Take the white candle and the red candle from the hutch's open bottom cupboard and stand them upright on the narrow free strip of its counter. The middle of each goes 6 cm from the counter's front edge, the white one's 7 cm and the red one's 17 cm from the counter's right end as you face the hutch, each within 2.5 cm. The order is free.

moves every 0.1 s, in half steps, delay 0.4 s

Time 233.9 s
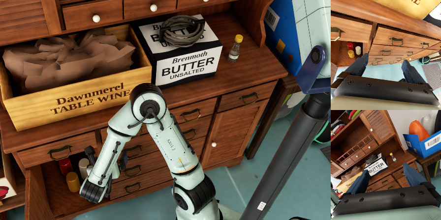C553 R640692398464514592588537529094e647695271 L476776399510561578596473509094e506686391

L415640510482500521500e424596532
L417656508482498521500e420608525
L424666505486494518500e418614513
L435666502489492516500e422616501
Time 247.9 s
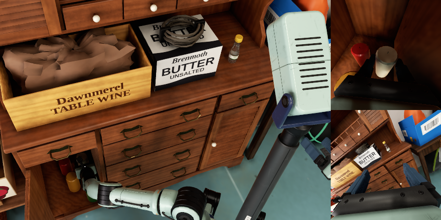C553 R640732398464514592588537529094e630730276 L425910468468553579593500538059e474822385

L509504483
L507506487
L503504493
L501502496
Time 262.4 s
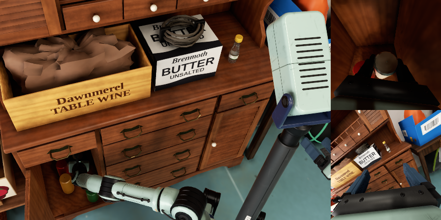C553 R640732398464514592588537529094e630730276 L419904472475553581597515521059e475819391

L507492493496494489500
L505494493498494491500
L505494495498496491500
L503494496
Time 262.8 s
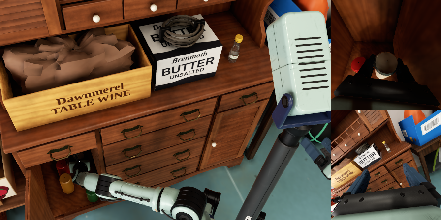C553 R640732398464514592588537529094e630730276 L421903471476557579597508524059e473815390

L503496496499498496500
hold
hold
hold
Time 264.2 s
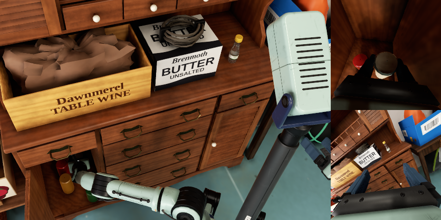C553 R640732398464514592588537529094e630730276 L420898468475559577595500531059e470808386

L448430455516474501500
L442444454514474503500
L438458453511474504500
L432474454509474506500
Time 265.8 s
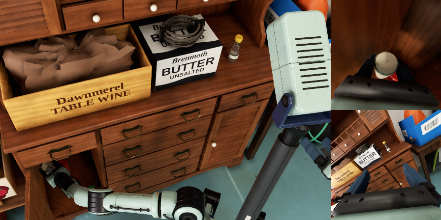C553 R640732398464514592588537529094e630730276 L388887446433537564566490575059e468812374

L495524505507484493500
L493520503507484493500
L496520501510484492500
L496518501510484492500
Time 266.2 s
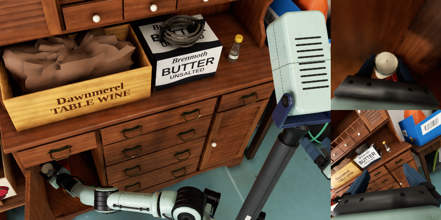C553 R640732398464514592588537529094e630730276 L386894447427537558556485581059e472820379

L496516501509484494500
L496514501507486493500
L496510501507488495500
L496510499507490495500e517522516
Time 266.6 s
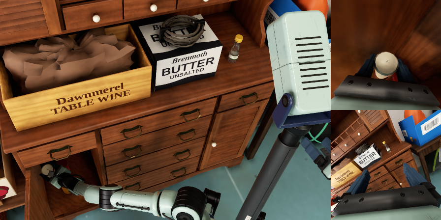C553 R640732398464514592588537529094e630730276 L385898447423538552548479585059e475826384

L498508500507490497500
L498506500505492497500
L500504502505494497500
L501502504501498496500
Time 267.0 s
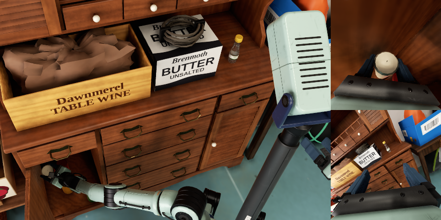C553 R640732398464514592588537529094e630730276 L384901447421539547540473588059e479830388

L503502507498502498500
L505500507494506499500
L508498510492510498500
L508498510491510496500
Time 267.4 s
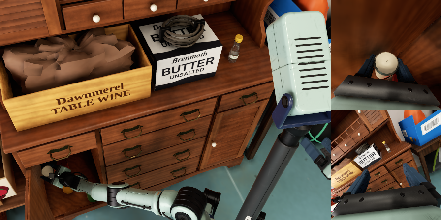C553 R640732398464514592588537529094e630730276 L384902448420539545534470589059e482833390

L508498510491510496500
L510500512491510496500
L512500512493512497500
L510500512493510497500
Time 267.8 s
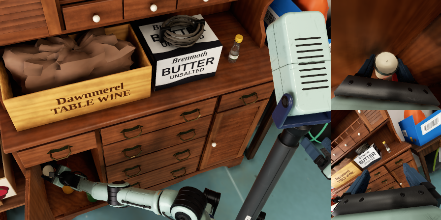C553 R640732398464514592588537529094e630730276 L385903449422542546537472589059e480831390

L508498510493510497500
L508498512493510497500
L508498510493512497500
L508500510493512497500
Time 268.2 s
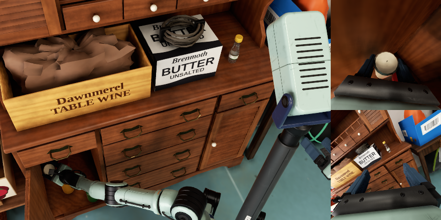C553 R640732398464514592588537529094e630730276 L387903451425546548541476588059e479829389

L510498510491510496500
L510500512491510496500
L510498512491510496500
L510500510493510497500
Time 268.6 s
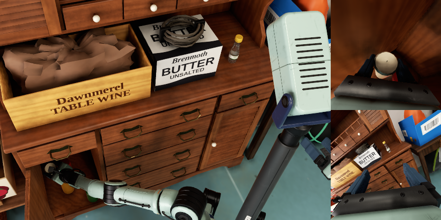C553 R640732398464514592588537529094e630730276 L388903452428550549545479587059e478828389

L509498508493510497500
L509498508493510497500
L508498510493510497500
L506498509494510499500
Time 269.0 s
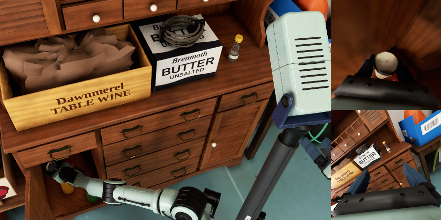C553 R640732398464514592588537529094e630730276 L389903454433554550550483585059e478826390

L507498507496508499500
hold
L502498500
hold
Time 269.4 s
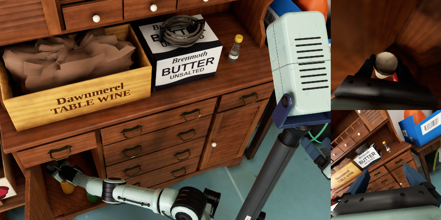C553 R640732398464514592588537529094e630730276 L390903455436557551554486583059e477825390

hold
hold
hold
L502498500
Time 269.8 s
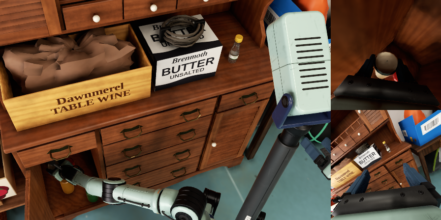C553 R640732398464514592588537529094e630730276 L391903456438559552557488581059e477825390

L504498501500500498500
hold
hold
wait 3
L496496499504498501500
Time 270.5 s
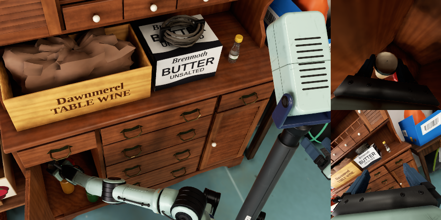C553 R640732398464514592588537529094e630730276 L391903456438559552557488581059e477824390

L492496498508494500500
L489496496512488500500
L487498493515484499500
L487498493516482499500
L487496493518482500500
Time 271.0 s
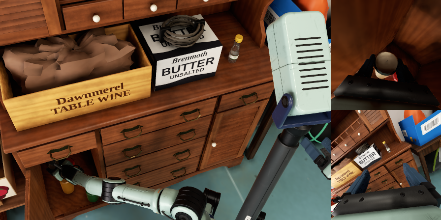C553 R640732398464514592588537529094e630730276 L391903456438559552557487581059e477824390

L487496495520480500500
L489496496520480502500
L492496498520482502500
L494496499518484501500
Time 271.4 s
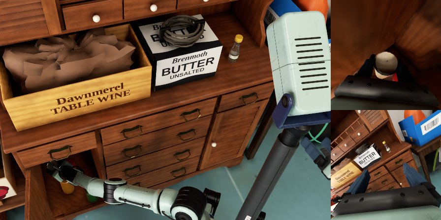C553 R640732398464514592588537529094e630730276 L389903455434555551550480585059e478827391

L496496497514488501500
hold
L503498505502500500500
L507498505496506501500
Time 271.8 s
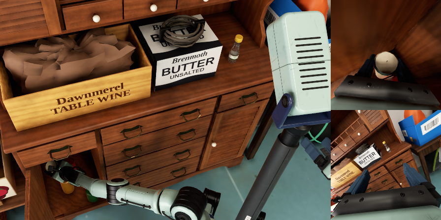C553 R640732398464514592588537529094e630730276 L388902455428549550541471587059e481830392

L511500508492510500500
L511500508489510502500
L511500506489510502500
L511500506489512502500
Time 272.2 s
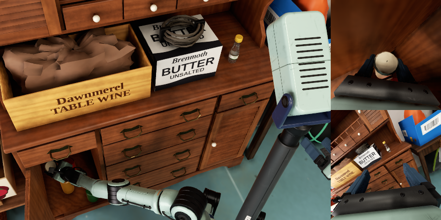C553 R640732398464514592588537529094e630730276 L387902455427547549538467587059e482831392

L513500507489512502500
L513498509490512500500
L515500509490512500500
L513500509492512500500
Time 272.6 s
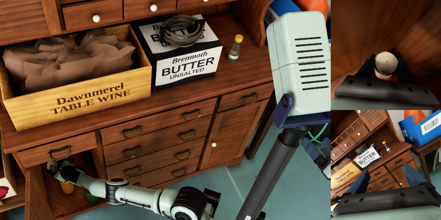C553 R640732398464514592588537529094e630730276 L389903456429549551543473586059e480829391

L511500506492512500500
L513500507490512500500
L515500507490512500500
L513500507489512502500
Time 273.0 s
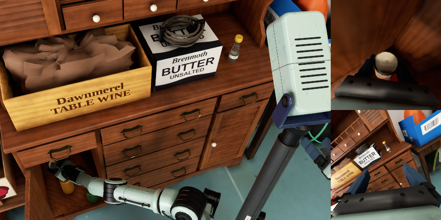C553 R640732398464514592588537529094e630730276 L391903457432552552549479585059e478826391

L513500509491512502500
L513500509489512502500
L515500509490512500500
L513500507490512500500
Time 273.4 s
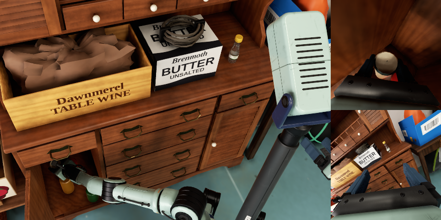C553 R640732398464514592588537529094e630730276 L393903458435555553554484582059e477824391

L511500506494510499500
hold
L497496504502500498500
L492496500507494495500
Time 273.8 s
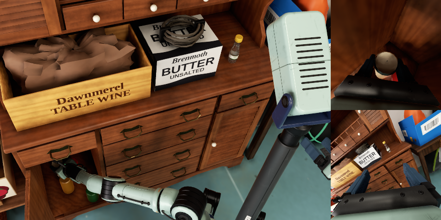C553 R640732398464514592588537529094e630730276 L395903460438557554560490579059e476823391

L488496498512486492500
L486496497516482491500
L486496497518480491500
L486496497520480492500
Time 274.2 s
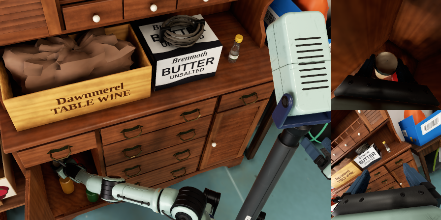C553 R640732398464514592588537529094e630730276 L396903460440559555562490578059e476823391

L486496497520482492500
L486496497518482491500
L488496498518482491500
L490496498518482491500
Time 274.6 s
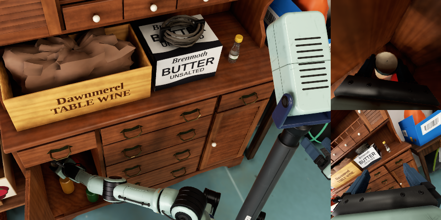C553 R640732398464514592588537529094e630730276 L394903460438557554554481582059e478825392

L492496498516484493500
L492496498511488494500
L500496502505496497500
L504498501500502500500
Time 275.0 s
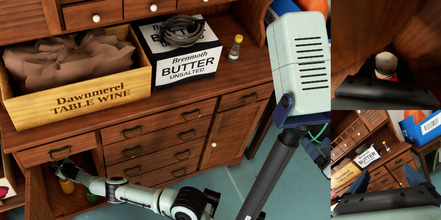C553 R640732398464514592588537529094e630730276 L392903460435555553544470585059e480828392

L509500504496508501500
L512502502491510502500
L513502505491512502500
L514502503489512502500
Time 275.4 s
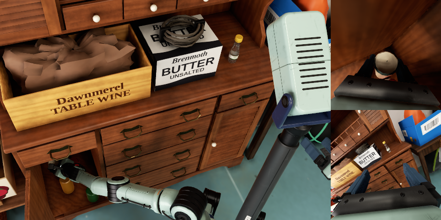C553 R640732398464514592588537529094e630730276 L391903460434554552538464585059e481830394

L514504501490512500500
L514502503490514500500
L514502503491512502500
L516502503491514502500
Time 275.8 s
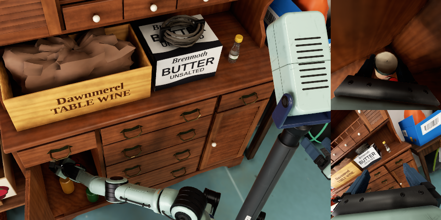C553 R640732398464514592588537529094e630730276 L392903460436555553543468585059e479827392

L516502501491512502500
L514502501489512502500
L514502503491512502500
L514502503492512500500
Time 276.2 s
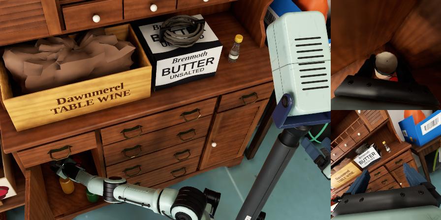C553 R640732398464514592588537529094e630730276 L395904461439557554549474583059e478825391

L514502503492512500500
L510500502494510501500
hold
L504498501498504500500
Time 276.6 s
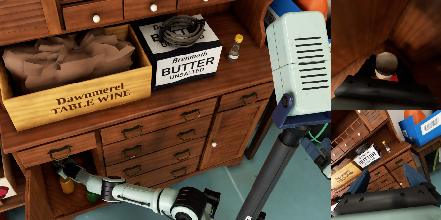C553 R640732398464514592588537529094e630730276 L397904461442560555556480580059e476823391

hold
hold
hold
L500498500
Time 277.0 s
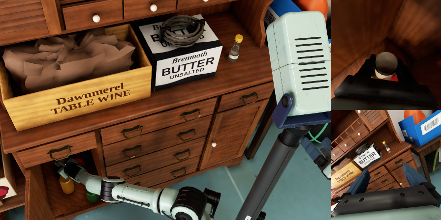C553 R640732398464514592588537529094e630730276 L398905461444561556559482579059e476822390

L500496500
L498488502
L496476501502502502500
L494462501501504504500
L494454499500504508500
L496446499500506510500e476434497
